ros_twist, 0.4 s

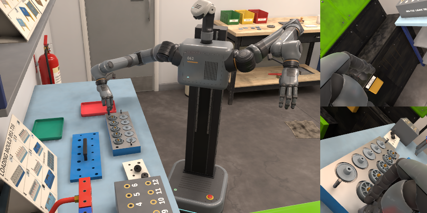R 310 -489 84, 6 4 -100, 74 66 7, 4, tips 17 34 123, 24 53 125, 6 57 125, -14 42 56. L 424 404 331, -1 0 -100, -100 -7 1, 96, tips 17 13 122, 29 -106 123, 6 -107 125, -18 -107 121. Base. Camera 1756 254 928, -85 -26 -46, -29 96 1

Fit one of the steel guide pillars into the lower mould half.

right_twist: {linear: {x: 0.001, y: 0.000, z: -0.023}, angular: {x: 0.00, y: 0.00, z: 0.00}}
right_gripper: {position: 0.000}
right_thumb: {thumb_x: 0.000, thumb_y: 0.000, thumb_z: 0.000}
right_index: {index_x: 0.000, index_y: 0.000, index_z: 0.000}
right_middle: {middle_x: 0.000, middle_y: 0.000, middle_z: 0.000}
right_ring: {ring_x: 0.000, ring_y: 0.000, ring_z: 0.000}
left_twist: {linear: {x: 0.000, y: 0.000, z: 0.000}, angular: {x: 0.00, y: 0.00, z: 0.00}}
left_gripper: {position: 0.096}
left_thumb: {thumb_x: 0.000, thumb_y: 0.000, thumb_z: 0.000}
left_index: {index_x: 0.000, index_y: 0.000, index_z: 0.000}
left_middle: {middle_x: 0.000, middle_y: 0.000, middle_z: 0.000}
left_ring: {ring_x: 0.000, ring_y: 0.000, ring_z: 0.000}
cmd_vel: {linear: {x: 0.000, y: 0.000}, angular: {z: 0.000}}
